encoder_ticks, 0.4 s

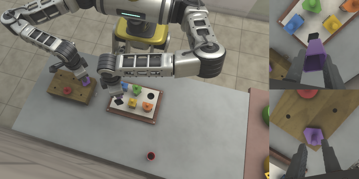R joints 83 55 -82 130 -92 95 -65, 333 -183 115, 0 0 -100, -66 -75 0, 26. L joints 112 16 -101 100 -69 82 20, 387 6 188, -1 0 -100, 87 50 0, 31. Torso joints 388. Base. Camera 635 169 895, -35 -12 -93, -25 97 -3
2990,2672,1121,3522,1006,3125,1314,26,3327,2229,895,3183,1262,2983,2278,31,388,0,0,2048

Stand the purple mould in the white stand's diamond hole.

2990,2671,1120,3523,1006,3125,1314,26,3260,2202,842,3185,1186,2913,2317,27,388,0,0,2048
